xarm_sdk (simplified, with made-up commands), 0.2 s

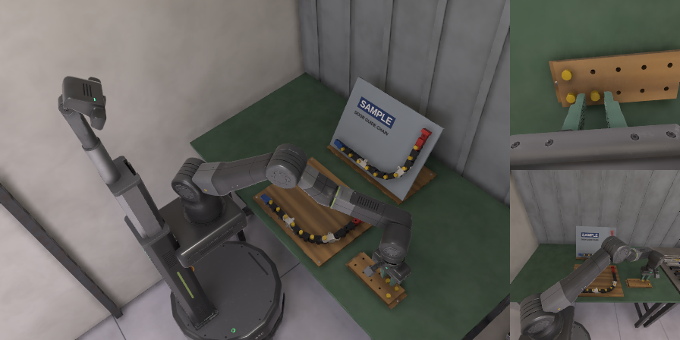R 358 -658 44, 0 0 -100, 1 100 0, 26. Base. Camera -204 -1047 1393, 29 59 -76, 80 -59 -15
arm.set_servo_cartesian([357.8, -658.1, 43.7, 179.8, -0.1, 179.7])
arm.set_gripper_position(198)
base.move(0.0, 0.0, 0.0)

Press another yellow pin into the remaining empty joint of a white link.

arm.set_servo_cartesian([357.4, -657.9, 35.2, 180.0, 0.0, 179.7])
